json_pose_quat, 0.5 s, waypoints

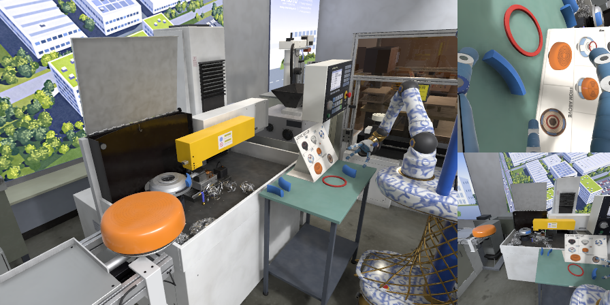R 403 -135 232, 42 73 -53, 88 -20 42, 142, tips 0 -82 147, 70 41 147, -71 41 147. Base. Camera -8 1595 947, 59 -71 -38, -78 -63 -4
{"arm": {"position": [0.403, -0.135, 0.232], "rotation": [0.125, -0.620, -0.618, -0.466], "gripper": 0.142, "thumb": [0.000, -0.082, 0.147], "index": [0.070, 0.041, 0.147], "middle": [-0.071, 0.041, 0.147]}, "base": [0.000, 0.000, 0.000]}

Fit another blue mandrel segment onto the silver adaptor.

{"arm": {"position": [0.422, -0.084, 0.182], "rotation": [0.120, -0.625, -0.616, -0.464], "thumb": [0.000, -0.081, 0.147]}}
